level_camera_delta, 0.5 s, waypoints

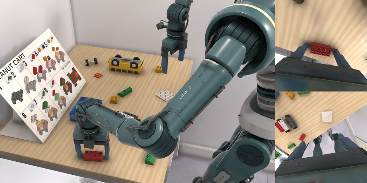R 143 626 1039, 0 100 0, 61 0 79, 110. L -152 824 743, 0 100 0, 100 0 -7, 88. Base. Camera 840, 0 59 81, 100 -1 0

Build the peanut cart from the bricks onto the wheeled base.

L500500500500500500463
